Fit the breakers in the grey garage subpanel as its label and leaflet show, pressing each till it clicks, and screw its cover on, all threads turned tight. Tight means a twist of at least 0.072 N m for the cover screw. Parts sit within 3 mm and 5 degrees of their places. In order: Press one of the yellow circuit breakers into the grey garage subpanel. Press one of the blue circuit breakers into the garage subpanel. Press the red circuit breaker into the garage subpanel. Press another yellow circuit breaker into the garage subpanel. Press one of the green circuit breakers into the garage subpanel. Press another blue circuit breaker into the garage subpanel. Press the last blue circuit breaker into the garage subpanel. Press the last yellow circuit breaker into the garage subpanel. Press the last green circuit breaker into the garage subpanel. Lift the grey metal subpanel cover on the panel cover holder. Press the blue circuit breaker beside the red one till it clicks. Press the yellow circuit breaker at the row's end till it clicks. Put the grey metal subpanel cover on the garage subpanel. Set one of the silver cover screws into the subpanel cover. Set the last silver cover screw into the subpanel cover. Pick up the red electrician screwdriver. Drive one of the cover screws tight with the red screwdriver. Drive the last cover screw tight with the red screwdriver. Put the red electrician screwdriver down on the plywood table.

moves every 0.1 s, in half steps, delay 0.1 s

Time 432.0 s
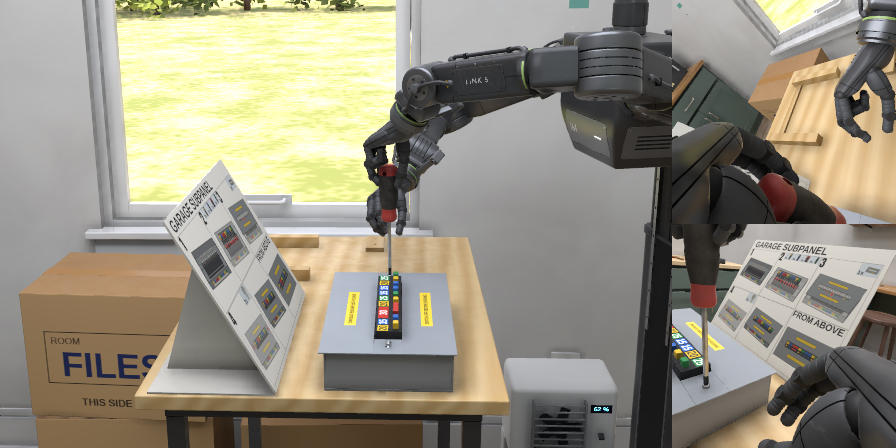C516 R527627679511581442411483459018t513524604i520554605m505555605r492534556l482533550e567587785 L524595645500600500566500425026t512480604i520442605m505442605r492464547l482465543e599541585

L499500507500612500500e437534548
L500500506500592500500
L502500504501560499500
hold
hold
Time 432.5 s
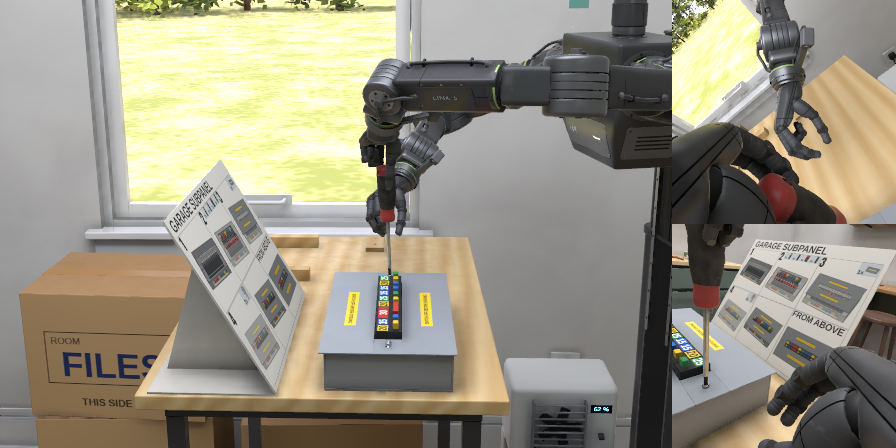C516 R527627679511581442411483459018t513524604i520554605m505555605r492534556l482533550e567587786 L524595646500600500503500400026t512480604i520442605m505442605r492464547l482465543e589548592

hold
Lt501480494
hold
L501498501500490500500
L503498500500478500500e511490491
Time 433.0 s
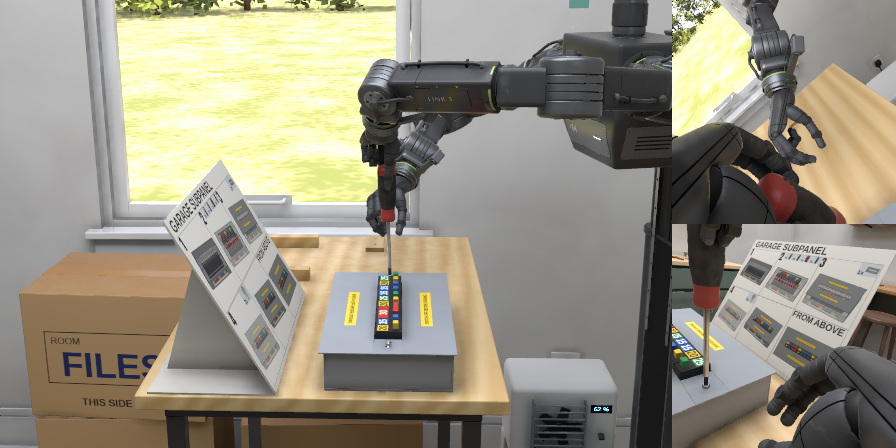C516 R527627679511581442411483459018t513524604i520554605m505555605r492534556l482533550e567587786 L524595646500600500501500400026t512480604i520442605m505442605r492464547l482465543e589548592

L503496500500470500500
L504494498501468501500
L504494501501474501500
L503494500500482500500
L504496501500464500500
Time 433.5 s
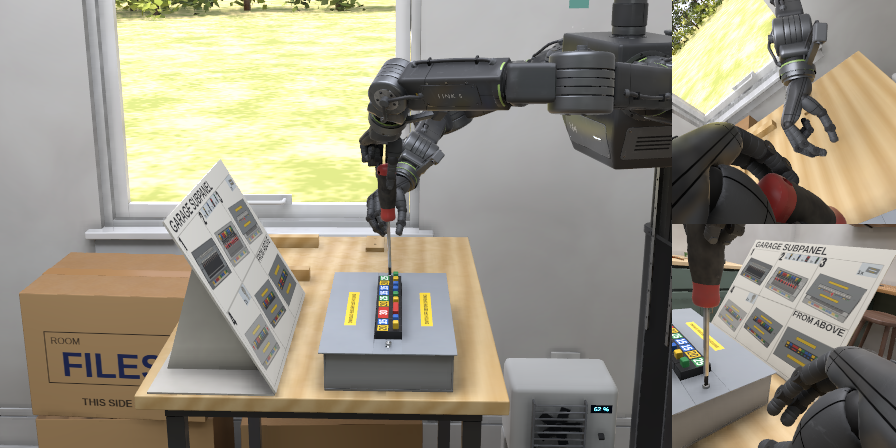C516 R527627679511581442411483459018t513524604i520554605m505555605r492534556l482533550e567587786 L524594646500600500520500402026t512480604i520442605m505441605r492464547l482465543e592546589

L506496500501428501500e536472476
L507496498503394503500
L507494498503376503500e547422486
L508494500504370504500
L507494501503372503500e515436513
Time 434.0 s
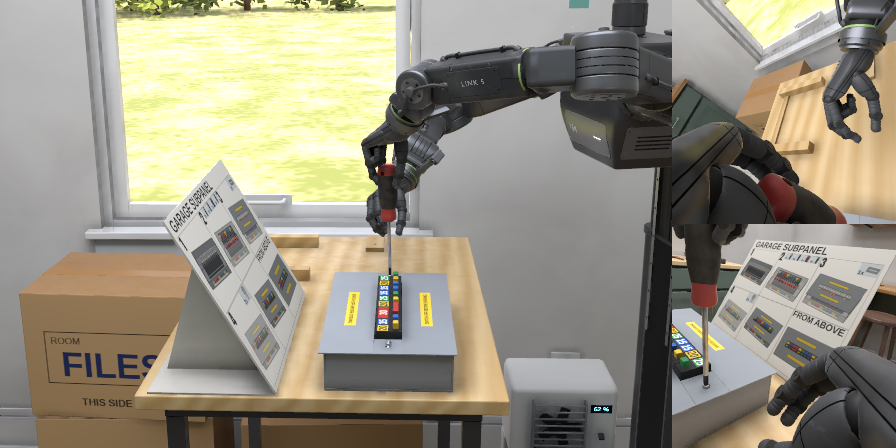C516 R528627679511581442411483459018t513524604i520554605m505555605r492534556l482533550e567587786 L524595645500600500575500433026t512480604i520442605m505441605r492464547l482465543e600536586

L506494503503372503500e495462520
L506496503501368501500
L504496501500364503500
L504496504499360501500e439460577
L504498504499372501500
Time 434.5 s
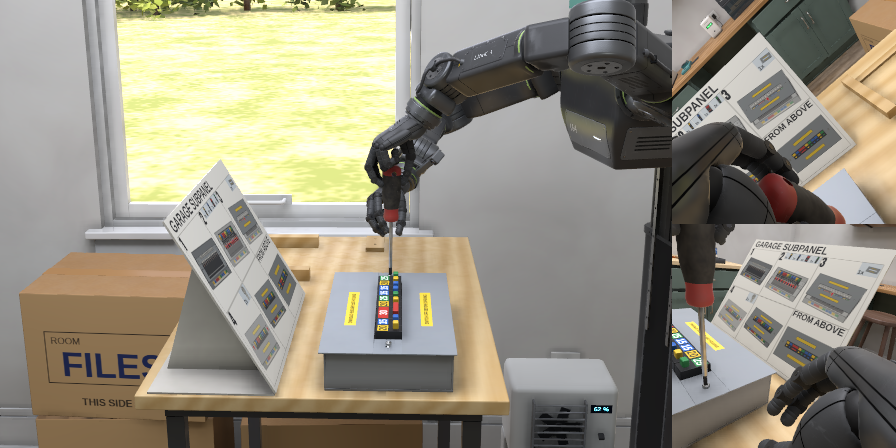C516 R527627679511581442411483459018t513524604i520554605m505555605r492534556l482533550e567587786 L526595645501600501600499507026t512480604i520442605m505441605r492464547l482465543e598530590

L504502504496412502500e451472569
L503506503496466502500
L501504499496524502500
L501504496499568501500
L500504494499594501500
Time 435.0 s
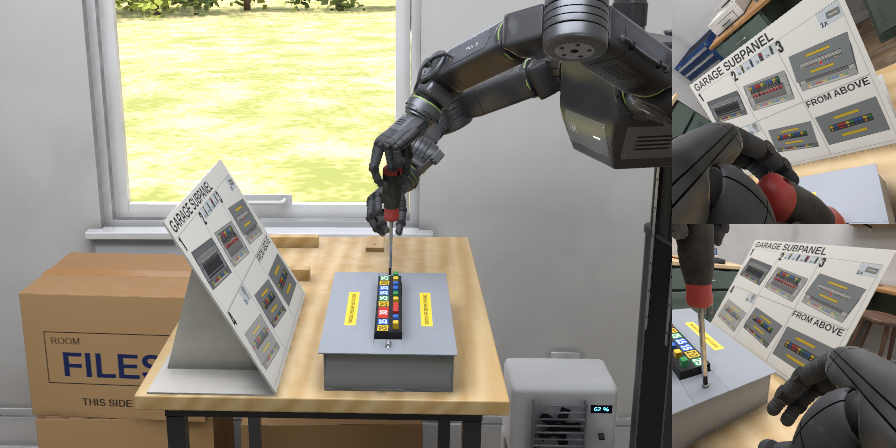C516 R527627679511580442411482459018t513524604i520554605m505555605r492534556l482533550e567587786 L526595646499600500593501537026t512480604i520442605m505441605r492464547l482465543e593526597

L497502494499606501500
L496502496499610501500
L496500499501612501500
L497500500501612501500
L497500500503612503500
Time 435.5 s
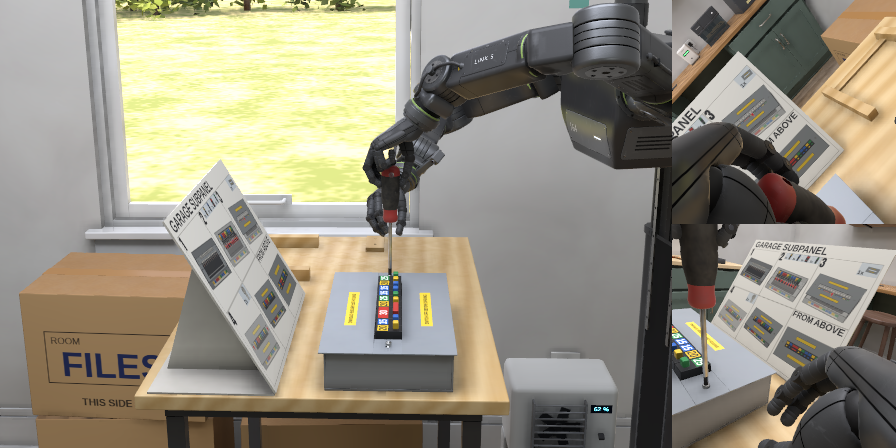C516 R527627679511581442411483459018t513524604i520554605m505555605r492534556l482533550e567587786 L525595646501600500594499466026t512480604i520442605m505442605r492464547l482465543e600533587

L497502500503612503500
L496502502503612503500
L497502503503612503500e464562510
L499502504501612501500
L499502504501612501500
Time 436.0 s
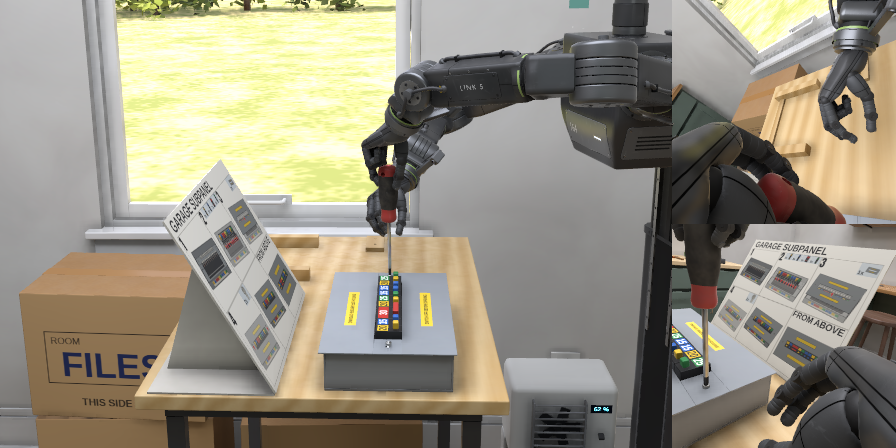C516 R527627679511581442411483459018t513524604i520554605m505555605r492534556l482533550e567587785 L524595646500600500546500411026t512480604i520442605m504442604r492464547l482465543e596544586

L500502506500604500500e439528550
L500502506503574500500
L502502504
hold
L504502501500508500500t499480494m501510497
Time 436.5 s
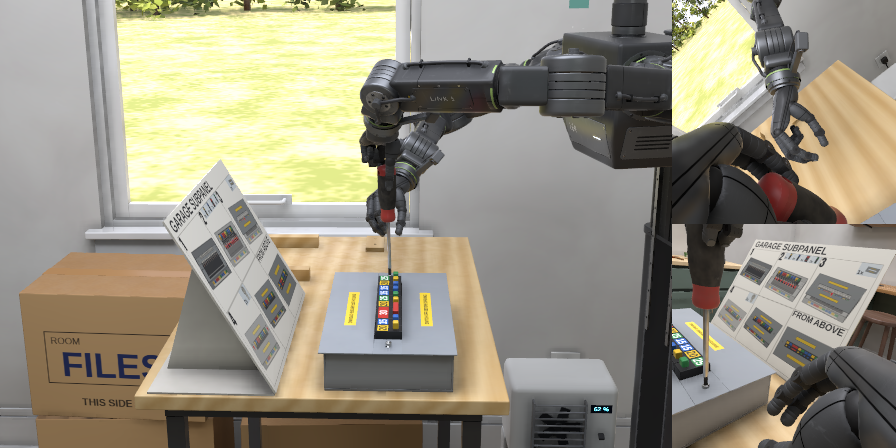C516 R527627679511581442411483459018t513524604i520554605m505555605r492534556l482533550e567587786 L524595646500600500503500400026t514480604i520441605m504442604r492464547l482465543e589548592

L503502500
hold
hold
L503500500500488500500
L503498500500474500500
